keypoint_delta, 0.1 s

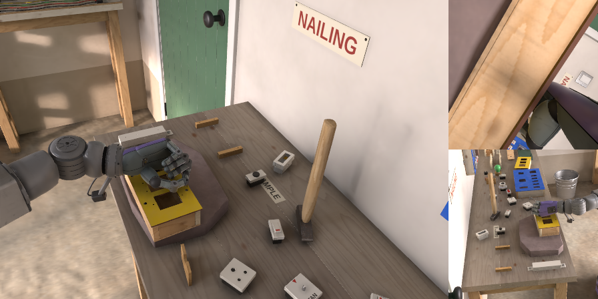R -50 489 514, 84 18 -52, 53 0 85, 0, tips 18 43 103, 20 52 102, 7 35 80, -8 30 72, -18 31 65. Base. Camera 601, 2 62 79, 100 -3 0

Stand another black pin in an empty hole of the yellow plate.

R499503499500500501500500501t500501499i500498498m500500500r500500499l500500501 B500500500
